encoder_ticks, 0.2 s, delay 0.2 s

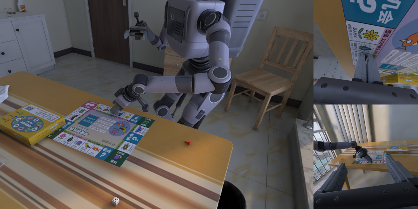R joints 1 32 -12 140 -103 47 -30, 352 -69 247, 41 91 -7, 91 -41 1, 94. L joints 34 56 -45 90 -102 48 154, 527 300 21, 47 -43 -77, 68 74 0, 6. Torso joints 330. Camera 588 1043 518, -28 -80 -53, -95 30 4
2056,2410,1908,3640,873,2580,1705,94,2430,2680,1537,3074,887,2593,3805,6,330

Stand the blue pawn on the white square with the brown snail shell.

2056,2410,1909,3640,873,2580,1705,94,2430,2679,1536,3071,885,2592,3805,39,330
